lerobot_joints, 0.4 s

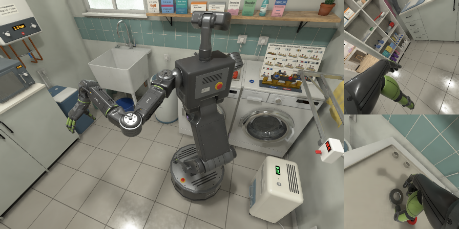R joints 41 13 7 64 -11 -74 28, 630 -409 882, 1 0 -100, 76 -64 0, 36, tips 15 12 113, 15 82 113, 6 44 74, -10 40 66, -21 39 60. L joints 100 134 -82 111 52 -98 72, 77 699 1083, 0 -1 -100, 24 -97 1, 96, tips 15 12 123, 21 -106 124, 4 -106 125, -13 -107 122, -28 -104 102. Torso joints 471. Base. Camera -689 468 1700, 68 -25 -68, -39 -92 -5
{"right_j1.pos": 41.4, "right_j2.pos": 13.1, "right_j3.pos": 6.6, "right_j4.pos": 64.1, "right_j5.pos": -11.4, "right_j6.pos": -73.6, "right_j7.pos": 28.1, "right_grip.pos": 38, "right_thumb_x.pos": 15.3, "right_thumb_y.pos": 11.7, "right_thumb_z.pos": 112.6, "right_index_x.pos": 15.1, "right_index_y.pos": 82.3, "right_index_z.pos": 113.3, "right_middle_x.pos": 6.0, "right_middle_y.pos": 43.8, "right_middle_z.pos": 74.3, "right_ring_x.pos": -9.7, "right_ring_y.pos": 40.2, "right_ring_z.pos": 66.2, "right_little_x.pos": -21.5, "right_little_y.pos": 38.9, "right_little_z.pos": 59.9, "left_j1.pos": 100.1, "left_j2.pos": 133.7, "left_j3.pos": -81.9, "left_j4.pos": 110.5, "left_j5.pos": 52.5, "left_j6.pos": -97.7, "left_j7.pos": 72.1, "left_grip.pos": 100, "left_thumb_x.pos": 15.0, "left_thumb_y.pos": 12.0, "left_thumb_z.pos": 123.1, "left_index_x.pos": 21.1, "left_index_y.pos": -105.7, "left_index_z.pos": 124.2, "left_middle_x.pos": 4.0, "left_middle_y.pos": -106.2, "left_middle_z.pos": 125.3, "left_ring_x.pos": -12.6, "left_ring_y.pos": -106.9, "left_ring_z.pos": 121.5, "left_little_x.pos": -28.1, "left_little_y.pos": -104.4, "left_little_z.pos": 102.2, "t1.pos": 470.9, "forward.pos": 0.0, "left.pos": 0.0, "turn_left.pos": 0.0}

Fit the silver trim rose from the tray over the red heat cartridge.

{"right_j1.pos": 41.2, "right_j2.pos": 12.8, "right_j3.pos": 6.5, "right_j4.pos": 61.5, "right_j5.pos": -11.8, "right_j6.pos": -70.8, "right_j7.pos": 29.0, "right_grip.pos": 38, "right_thumb_x.pos": 15.3, "right_thumb_y.pos": 11.3, "right_thumb_z.pos": 112.2, "right_index_x.pos": 15.1, "right_index_y.pos": 82.5, "right_index_z.pos": 113.3, "right_middle_x.pos": 6.0, "right_middle_y.pos": 44.2, "right_middle_z.pos": 74.4, "right_ring_x.pos": -9.8, "right_ring_y.pos": 40.2, "right_ring_z.pos": 66.5, "right_little_x.pos": -21.2, "right_little_y.pos": 38.9, "right_little_z.pos": 60.1, "left_j1.pos": 100.1, "left_j2.pos": 133.7, "left_j3.pos": -81.9, "left_j4.pos": 110.5, "left_j5.pos": 52.5, "left_j6.pos": -97.7, "left_j7.pos": 72.1, "left_grip.pos": 100, "left_thumb_x.pos": 15.0, "left_thumb_y.pos": 12.0, "left_thumb_z.pos": 123.1, "left_index_x.pos": 21.1, "left_index_y.pos": -105.6, "left_index_z.pos": 124.2, "left_middle_x.pos": 4.0, "left_middle_y.pos": -106.2, "left_middle_z.pos": 125.3, "left_ring_x.pos": -12.6, "left_ring_y.pos": -106.9, "left_ring_z.pos": 121.5, "left_little_x.pos": -28.2, "left_little_y.pos": -104.3, "left_little_z.pos": 102.2, "t1.pos": 470.9, "forward.pos": -0.2, "left.pos": 0.0, "turn_left.pos": 0.0}
